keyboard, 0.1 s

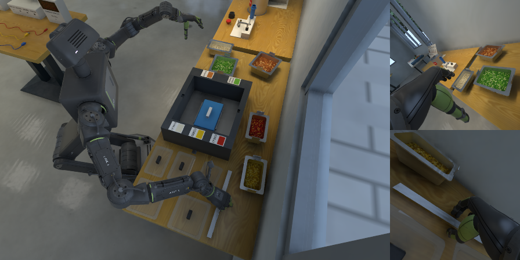R 111 1059 286, 0 100 0, 93 0 -36, 35, tips 15 21 124, 24 72 125, 7 72 125, -10 41 65, -21 39 60. L -13 807 1214, 27 96 2, -80 24 -55, 96, tips 15 12 123, 21 -106 124, 4 -106 125, -13 -107 122, -28 -104 102. Base. Camera 1065, -1 84 54, 100 1 0

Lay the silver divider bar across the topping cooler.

R> f1 w1 x1
